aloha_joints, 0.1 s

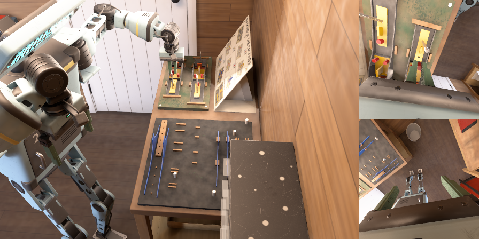R joints 138 33 -84 89 -58 114 -115, 396 -171 491, 0 0 -100, 0 -100 0, 110. L joints 110 114 -107 106 -95 82 -75, 210 635 102, 0 -1 -100, -93 -38 0, 11. Torso joints 499. Base. Camera 919 -540 1124, -36 61 -70, 88 47 -5
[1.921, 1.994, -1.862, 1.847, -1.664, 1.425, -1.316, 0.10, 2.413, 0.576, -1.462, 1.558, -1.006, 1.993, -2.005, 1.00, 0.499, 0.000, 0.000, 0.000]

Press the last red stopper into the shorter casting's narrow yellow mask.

[1.917, 1.977, -1.941, 1.826, -1.681, 1.343, -1.319, 0.00, 2.413, 0.577, -1.462, 1.558, -1.007, 1.993, -2.006, 1.00, 0.498, 0.000, 0.000, 0.000]
